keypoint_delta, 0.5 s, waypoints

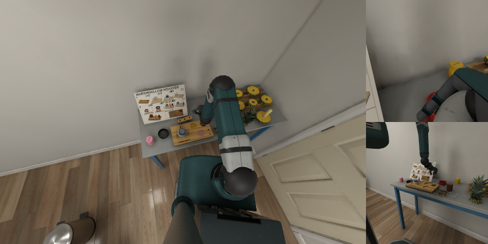R 108 878 597, -50 79 36, 58 0 82, 5, tips 15 27 124, 17 51 125, 6 43 74. Base. Camera 1871, 0 87 49, 100 0 0

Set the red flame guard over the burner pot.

R500500500503500504497500496t500501500i499512500m500500501
